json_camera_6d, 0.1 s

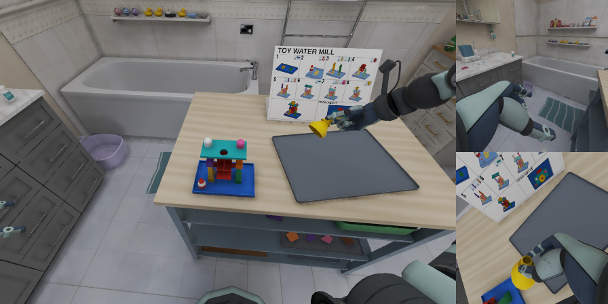R 295 -93 547, -89 8 45, 46 28 84, 8, tips 13 24 105, 13 51 105, 6 38 53, -9 36 47. L -453 135 396, 49 1 87, 76 48 -43, 50, tips 13 4 105, 12 -82 105, 5 -36 62, -9 -34 55. Base. Head -12 48. Camera 548, 0 -67 -74
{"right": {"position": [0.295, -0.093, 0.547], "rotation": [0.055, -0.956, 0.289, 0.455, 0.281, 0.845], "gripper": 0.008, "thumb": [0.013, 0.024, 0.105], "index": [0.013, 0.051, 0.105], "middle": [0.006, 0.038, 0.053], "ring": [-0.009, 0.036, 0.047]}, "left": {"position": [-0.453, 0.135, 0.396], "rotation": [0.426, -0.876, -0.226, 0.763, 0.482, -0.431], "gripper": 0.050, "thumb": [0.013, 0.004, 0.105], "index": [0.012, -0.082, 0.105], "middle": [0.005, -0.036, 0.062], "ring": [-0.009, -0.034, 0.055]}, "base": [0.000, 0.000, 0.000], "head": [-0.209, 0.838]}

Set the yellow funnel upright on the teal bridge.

{"right": {"position": [0.250, -0.106, 0.532], "rotation": [0.130, -0.915, 0.381, 0.325, 0.402, 0.856], "gripper": 0.000, "thumb": [0.014, 0.036, 0.101], "index": [0.015, 0.040, 0.101], "middle": [0.005, 0.038, 0.053], "ring": [-0.009, 0.036, 0.047]}, "left": {"position": [-0.420, 0.104, 0.389], "rotation": [0.453, -0.833, -0.317, 0.691, 0.553, -0.465], "gripper": 0.050, "thumb": [0.013, 0.004, 0.105], "index": [0.012, -0.082, 0.105], "middle": [0.005, -0.036, 0.062], "ring": [-0.009, -0.034, 0.055]}, "base": [0.000, 0.000, 0.000], "head": [-0.207, 0.838]}
